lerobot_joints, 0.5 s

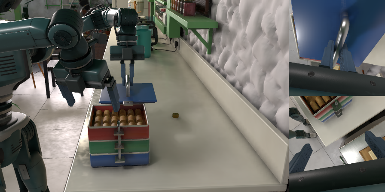R joints 117 44 -111 60 -48 91 107, 558 -293 262, 2 43 -90, 100 -2 1, 109. L joints 109 14 -97 70 -69 83 -15, 539 10 222, 6 -18 -98, 94 34 0, 13. Torso joints 506. Base. Camera 877 -932 534, -27 90 -34, 96 28 0
{"right_j1.pos": 117.2, "right_j2.pos": 44.4, "right_j3.pos": -111.3, "right_j4.pos": 60.0, "right_j5.pos": -47.9, "right_j6.pos": 90.7, "right_j7.pos": 106.5, "right_grip.pos": 99, "left_j1.pos": 108.9, "left_j2.pos": 13.8, "left_j3.pos": -97.0, "left_j4.pos": 69.6, "left_j5.pos": -69.0, "left_j6.pos": 83.3, "left_j7.pos": -14.7, "left_grip.pos": 12, "t1.pos": 506.2, "forward.pos": 0.0, "left.pos": 0.0, "turn_left.pos": 0.0}

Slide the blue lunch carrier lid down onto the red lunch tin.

{"right_j1.pos": 117.2, "right_j2.pos": 44.3, "right_j3.pos": -111.3, "right_j4.pos": 60.2, "right_j5.pos": -47.9, "right_j6.pos": 90.6, "right_j7.pos": 106.7, "right_grip.pos": 99, "left_j1.pos": 108.2, "left_j2.pos": -0.1, "left_j3.pos": -96.0, "left_j4.pos": 57.9, "left_j5.pos": -69.3, "left_j6.pos": 83.1, "left_j7.pos": -11.1, "left_grip.pos": 0, "t1.pos": 506.3, "forward.pos": 0.1, "left.pos": 0.0, "turn_left.pos": 0.0}
